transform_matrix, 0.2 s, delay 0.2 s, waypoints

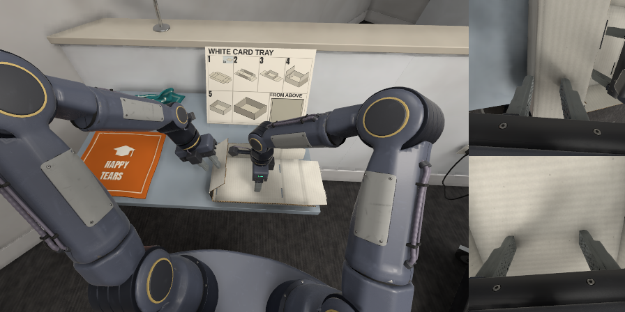R 447 4 15, 0 0 -100, 99 13 0, 80. L 412 156 107, 5 -39 -92, 12 -91 39, 33. Base. Camera 44 14 695, 58 11 -81, 18 -98 0
right matrix: -0.134 0.991 0.001 0.447 0.991 0.134 -0.001 0.004 -0.001 0.000 -1.000 0.015; gripper: 0.080
left matrix: 0.991 0.123 0.047 0.412 0.132 -0.912 -0.388 0.156 -0.005 0.391 -0.920 0.107; gripper: 0.033
base: 0.000 0.000 0.000

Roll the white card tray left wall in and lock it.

right matrix: -0.133 0.991 0.011 0.447 0.991 0.133 0.001 0.004 -0.001 0.011 -1.000 0.010
left matrix: 0.991 0.123 0.048 0.413 0.132 -0.912 -0.387 0.150 -0.004 0.390 -0.921 0.101; gripper: 0.043
